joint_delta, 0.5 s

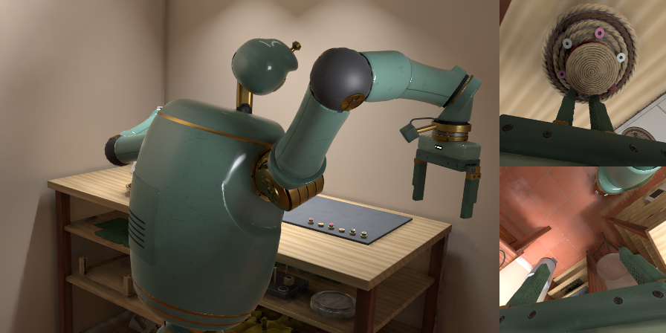R joints 38 136 -15 122 164 -98 42, 324 -422 278, 0 0 -100, 0 100 0, 110. L joints 134 125 -102 84 117 -128 -33, 169 719 54, 0 0 -100, 62 79 0, 21. Torso joints 219. Base. Camera -490 -1164 565, 46 86 -22, 88 -47 5

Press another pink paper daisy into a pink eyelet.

L468491532506531484520500 B500500500
